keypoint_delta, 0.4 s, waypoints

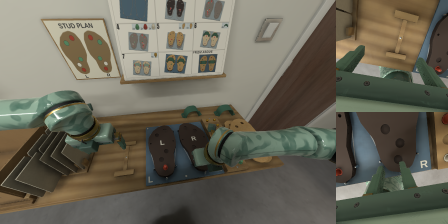R 136 444 196, -4 97 25, 99 0 15, 32. L -222 369 210, -1 99 14, 99 -1 15, 110. Base. Head 0 43. Camera 507, 0 68 74, 100 0 0

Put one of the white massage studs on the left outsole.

R628507509501500500501500500 L500500500505500500496500499 B500500500 E499500
